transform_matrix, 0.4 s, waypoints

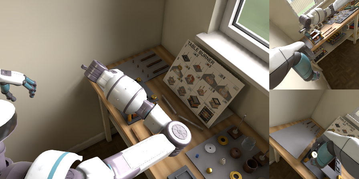R 717 -206 133, 0 0 -100, 81 -59 0, 27, tips 20 34 153, 34 82 155, 8 81 153. L 501 178 255, 1 0 -100, -50 86 -1, 58, tips 21 -19 153, 30 -97 154, 6 -97 155. Base. Camera -123 -447 1100, 66 10 -75, 15 -99 0
right matrix: 0.586 0.811 0.000 0.717 0.811 -0.586 0.002 -0.206 0.002 -0.001 -1.000 0.133; gripper: 0.027; thumb: 0.020 0.034 0.153; index: 0.034 0.082 0.155; middle: 0.008 0.081 0.153
left matrix: -0.864 -0.504 0.009 0.501 -0.504 0.864 -0.005 0.178 -0.006 -0.008 -1.000 0.255; gripper: 0.058; thumb: 0.021 -0.019 0.153; index: 0.030 -0.097 0.154; middle: 0.006 -0.097 0.155
base: 0.000 0.000 0.000

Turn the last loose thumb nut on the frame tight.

right matrix: -0.136 0.991 0.003 0.716 0.991 0.136 0.001 -0.208 0.001 0.003 -1.000 0.136; gripper: 0.028; thumb: 0.020 0.034 0.152; index: 0.033 0.083 0.155; middle: 0.009 0.083 0.154
left matrix: -0.864 -0.504 0.009 0.500 -0.504 0.864 -0.004 0.178 -0.006 -0.008 -1.000 0.255; thumb: 0.022 -0.019 0.153; index: 0.030 -0.098 0.155; middle: 0.006 -0.097 0.154
